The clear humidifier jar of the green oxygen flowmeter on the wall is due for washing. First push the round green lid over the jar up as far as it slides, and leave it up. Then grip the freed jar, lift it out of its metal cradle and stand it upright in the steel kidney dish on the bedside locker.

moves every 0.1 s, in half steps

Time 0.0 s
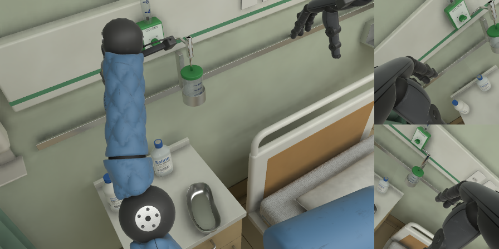C542 R566602421500600500450500586096t517487622i529606624m506607625r482607621e625611379 L457615403500600500550500414096t517513622i529394623m506393625r482393621e474617322

R501498496 L501500494
R505510497501504506500
R510528498500510516500
R520544499498516524500
R524556500498518530500
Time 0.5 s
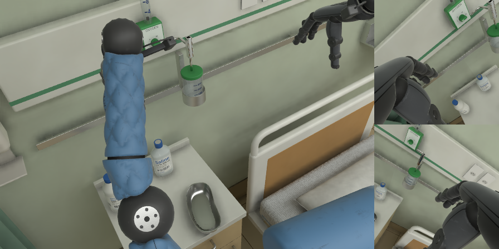C542 R568610421487599500458494591096t517487622i529606623m506607625r482607621e635617381 L457615402500600500550500414096t517513622i529394623m506393625r482393621e473617322

R524562500499518532500 L501498496
R522562499499516534500
R522564499497514534500e572584509
R522566499497514534500e568590504
R522566501499512536500e565594496
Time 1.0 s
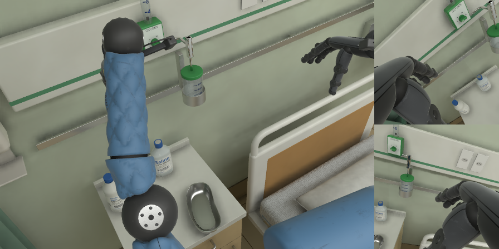C542 R574628423456590503475485596096t517487622i529606623m506607625r482607621e656638383 L457615403500600500550500414096t517513622i529394623m506393625r482393621e475617323

R522568501499510536500
R524570504499510536500
R521572505499508536500
R519576507499508536500
R517576509499508536500
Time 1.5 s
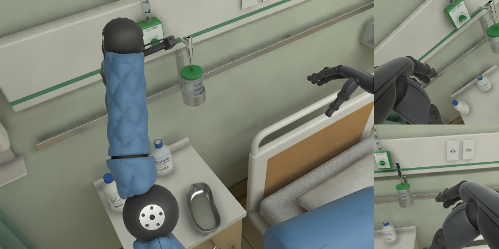C542 R579647425428569507490480597096t517487622i529606623m506607625r482607621e671667376 L457615403500600500550500414096t517513622i529394623m506393625r482393621e475617323

R514578514499508536500
R509582520499508536500e524590445
R500584526499510536500e518570446
R491584535499512536500e510548457
R477572545497512532500
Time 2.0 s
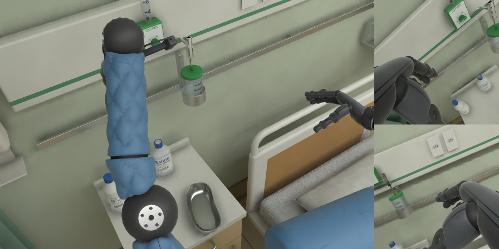C542 R578669434410541514506481598096t517487622i529606623m506607625r482607621e677689363 L458615403500600500550500414096t517513622i529394623m506393625r482393621e474617323

R462552549496512528500
R454538550496512524500
R455520542498510516500
R460506535499508508500
R463498529497508504500
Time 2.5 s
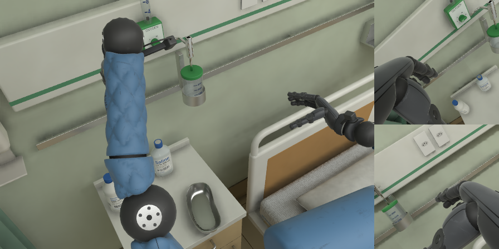C542 R567677446406527520517485597096t517487622i529606623m506607625r482607621e674683372 L457615403500600500550500414096t517513622i529394623m506393625r482393621e474617323

R467496529497508504500
R472494524498508502500e476430539
R479494517e479462529 Le502502502
R482494511e482484524
R480496511498502500500e480488527
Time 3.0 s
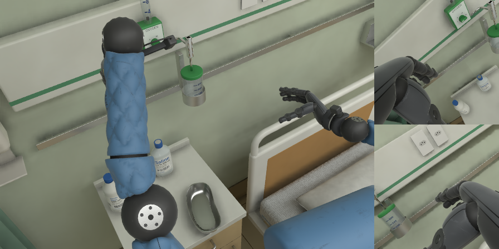C542 R561676452407527524521487597096t517487622i529606623m506607625r482607621e669670380 L457615403500600500550500414096t517513622i529394623m506393625r482393621e474617323

R476498511e477488531
R478496511498502500500e482486524
R484494510500504498500e481488521
R485494508e481486519
R483492508498502500500
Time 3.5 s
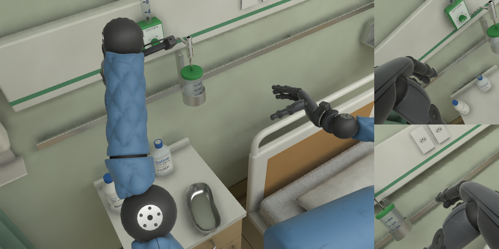C542 R556676455407528525523488597096t517487622i529606623m506607625r482607621e664667386 L457615403500600500550500414096t517513622i529394623m506393625r482393621e474617323

R483492508498502500500
R478492513498504498500
R451484531495510495500
R424474551491514495500
R409470555489516494500e388418558
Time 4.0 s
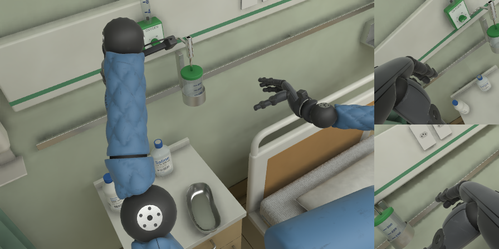C542 R543673465410532531530493595096t517487622i529606623m506607625r482607621e652658395 L457615403500600500550500414096t517513622i529394623m506393625r482393621e474617323

R411466555489518494500e380416545
R413460554491518493500
R413462552491514493500
R414462550493512495500
R418466546494510497500
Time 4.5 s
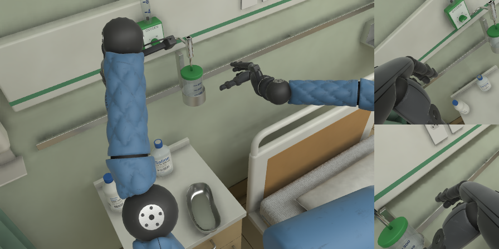C542 R519664481417540539542500591096t517487622i529606623m506607625r482607621e620640403 L457615403500600500550500414096t517513622i529394623m506393625r482393621e475617323

R434474537e409496511
R448482525e438532519
R472490514e466546521
hold
R502496500
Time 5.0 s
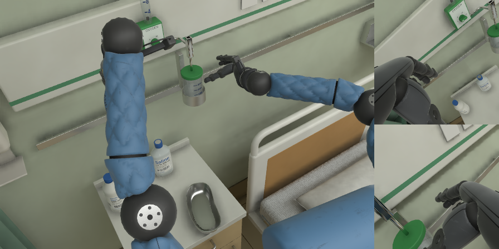C542 R510662486418541540543500590096t517487622i529606623m506607625r482607621e606644407 L457615403500600500550500414096t517513622i529394623m506393625r482393621e475617323

hold
hold
R499498496
R499498492500498498500
R496500483499492494500
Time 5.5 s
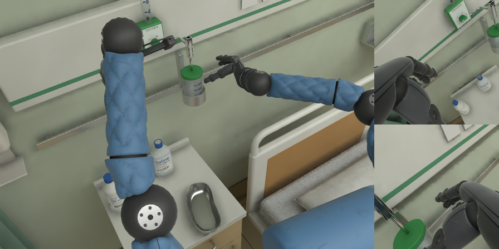C542 R509662485418542538542500591096t517487622i529606623m506607625r482607621e606644407 L457615403500600500550500414096t517513622i529394623m506393625r482393621e475617323

R496500475498488490500e501482492
R495504467498482488500e504472488
R496506459498478488500e508470487
R503508456496476485500e513466484
R509510453496474483500e515462480
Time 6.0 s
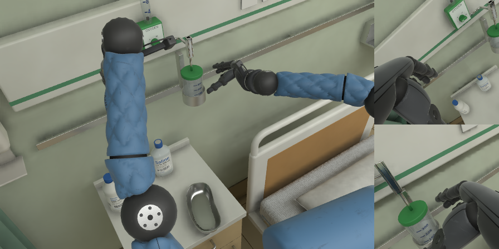C542 R509664475418553522524498597096t517487622i529606623m506607625r482607621e610637403 L457615403500600500550500414096t517513622i529394623m506393625r482393621e475617323

R516508450496474485500e520460477
R524506447496474487500e522458473
R534502448496474489500e527456468
R544498452497476493500e530456464
R553492459498482500500e532456460
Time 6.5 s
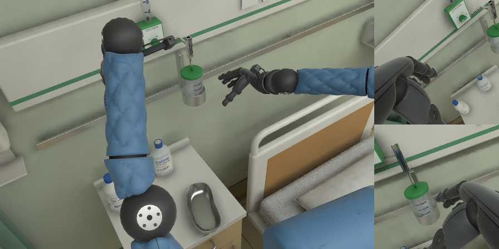C542 R518666462420560501501500600096t517487622i529606623m506607625r482607621e618624394 L457615403500600500550500414096t517513622i529394623m506393625r482393621e474617323

R560484464499486504500e535460457
R567478472503492509500e539466455
R574474479504498513500e543472456
R579468486506502517500e545476456
R584464494509508520500e545482456
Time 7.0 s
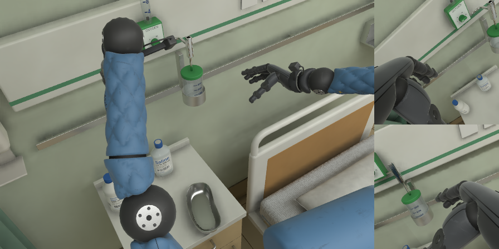C542 R538659458413550501498496600096t517487622i529606623m506607625r482607621e629614381 L457615403500600500550500414096t517513622i529394623m506393625r482393621e474617323

R587464499511514520500e545488456
R592464504513520520500e543492458
R594466508513524518500e538492459
R590470507512526516500e534496465
R584476506510524514500e529498468
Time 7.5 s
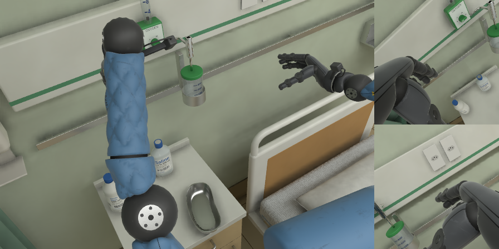C542 R560650460409534522518486597096t517487622i529606623m506607625r482607621e641611368 L458615403500600500550500414096t517513622i529394623m506393625r482393621e475617323

R578482506508524511500e524500473
R568486502509522509500e520500477
R555490500507518507500e515500484
R538492500503512505500e510500489
R520494499502508502500e505500497
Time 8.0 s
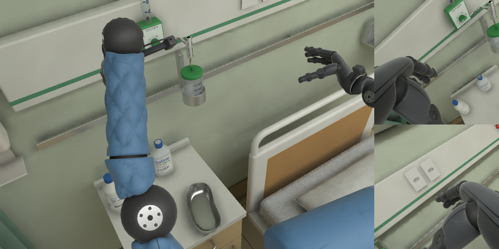C542 R578647463412524541537482591096t517487622i529606623m506607625r482607621e647611361 L457615403500600500550500414096t517513622i529394623m506393625r482393621e474617323

R507496497e500500502
Re497500504
hold
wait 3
R499494496
R497492493
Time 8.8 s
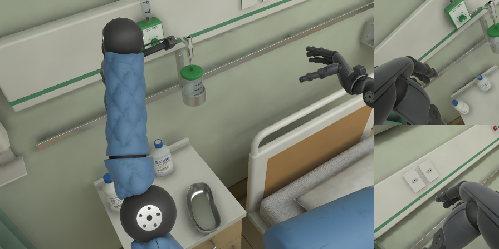C542 R579647463412524541538482591096t517487622i529606623m506607625r482607621e647611361 L457615403500600500550500414096t517513622i529394623m506393625r482393621e474617323

hold
R499496494
hold
hold
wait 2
R501496496500498500500
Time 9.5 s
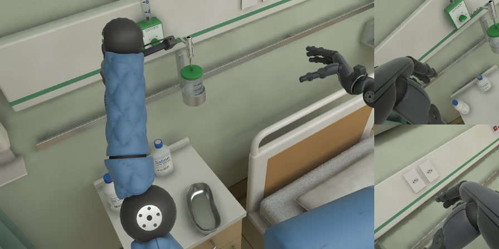C542 R579647462412524541538482591096t517487622i529606623m506607625r482607621e647611360 L457615403500600500550500414096t517513622i529394623m506393625r482393621e474617323

R505498497500498502500
R508498499499498504500
R510500501499496506500e519520509
R514500502499494506500e525526512
R516502502499494506500
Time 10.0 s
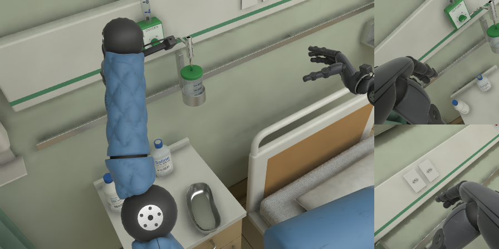C542 R581647463410521538535484592096t517487622i529606623m506607625r482607621e652615361 L457615403500600500550500414096t517513622i529394623m506393625r482393621e474617323

R518504503499494508500
R519510505499494508500e538548516
R519514507497492508500e536552517
R519518509497492508500e538558518
R521524509497492508500e539568520
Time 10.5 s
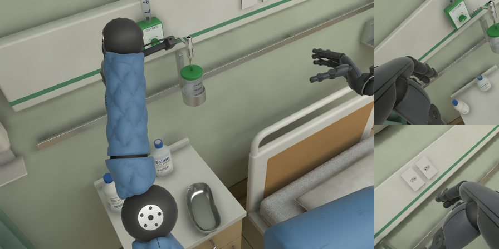C542 R587652466406515531530489595096t517487622i529606623m506607625r482607621e663628365 L457615403500600500550500414096t517513622i529394623m506393625r482393621e474617323

R519530511497492510500e537576522
R514536512497494510500
R512542514495494507500
R506550515495494505500e522594528
R499556518495494505500e512594530
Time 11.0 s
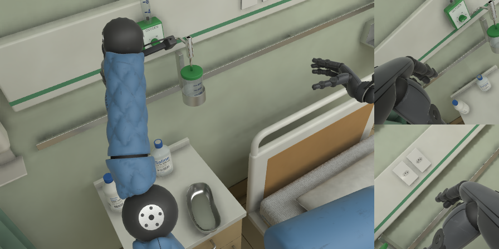C542 R590664470403509524524495597096t517487622i529606623m506607625r482607621e672651371 L458615403500600500550500414096t517513622i529394623m506393625r482393621e475617323

R493560519493496505500e505598535
R483564520493496505500
R473566520493496505500
R466570521491496503500
R459570520491498503500
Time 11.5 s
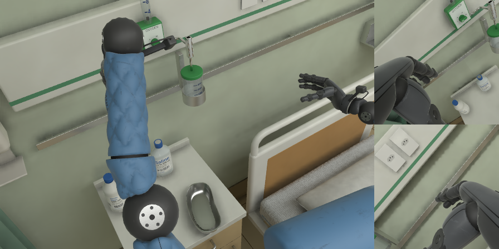C542 R583683477402507519520504598096t517487622i529606623m506607625r482607621e670678379 L457615403500600500550500414096t517513622i529394623m506393625r482393621e475617323

R447566518492500501500e460590535
R437562517492500501500e448584535
R429560514492500501500e440582534
R423556513492500499500e435576531
R420550510494500499500e431568528
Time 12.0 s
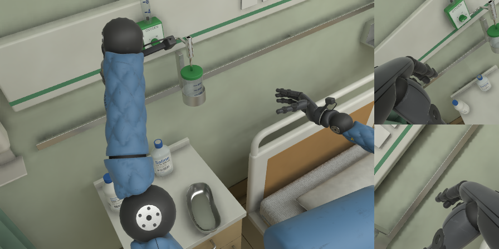C542 R564700482402508518519512598096t517487622i529606623m506607625r482607621e656700388 L457615403500600500550500414096t517513622i529394623m506393625r482393621e474617323

R418544506494500497500e429560526
R417538502494500497500e428552524
R417530500494500499500e426544521
R417522498494500499500e426538519
R420518494496502497500e429532516
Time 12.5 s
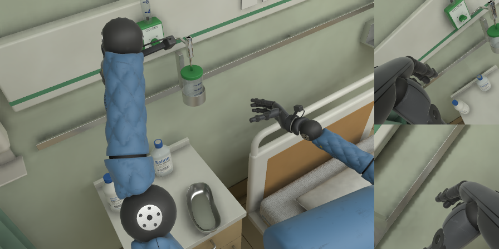C542 R542710483402510517519517597096t517487622i529606623m506607625r482607621e637713393 L457615403500600500550500414096t517513622i529394623m506393625r482393621e474617323

R426514493498502498500e433526512
R432508492498502498500e440518511
R439506491
R447500490498500498500
R457498490
